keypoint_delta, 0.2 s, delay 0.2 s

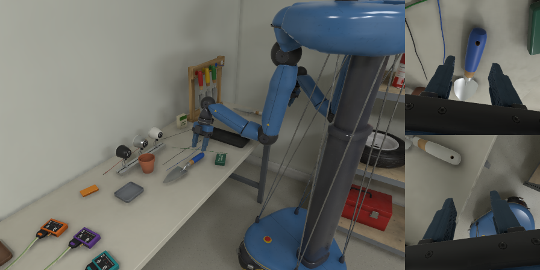R 513 636 1544, -17 94 29, 98 17 1, 52. L -23 706 1143, -21 95 -25, 78 1 -63, 52. Base. Camera 779, 0 49 87, 100 1 0

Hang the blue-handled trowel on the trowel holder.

R500500500 L499512497500501499501501500 B500500500
